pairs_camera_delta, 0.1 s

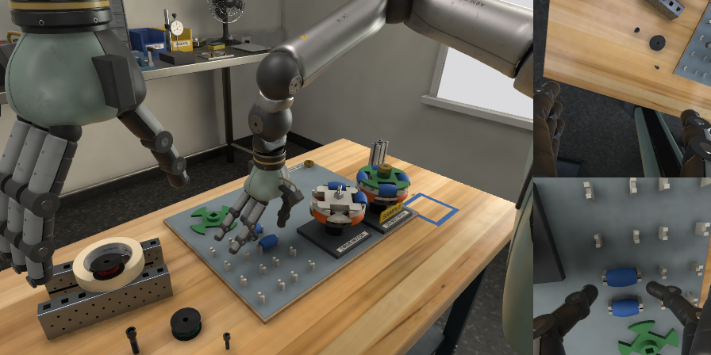R 3 102 734, -1 87 49, -78 29 -55, 53, tips 0 -36 145, 23 100 132, 0 34 146, -23 103 129. L -136 25 313, 0 87 49, 58 -39 71, 126, tips 0 76 145, 23 -74 147, 0 -74 147, -23 -74 147. Base. Camera 513, 0 -87 -49

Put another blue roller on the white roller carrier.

R: position x=+0 y=+13 z=+7 rotation rx=-1.4 ry=-2.1 rz=+0.1 grip=-10 thumb thumb_x=+0 thumb_y=+5 thumb_z=+0 index index_x=+0 index_y=+4 index_z=-4 middle middle_x=+0 middle_y=-5 middle_z=+0 | L: position x=+0 y=+0 z=+0 | base forward=+0 left=+0 turn_left=+0.0
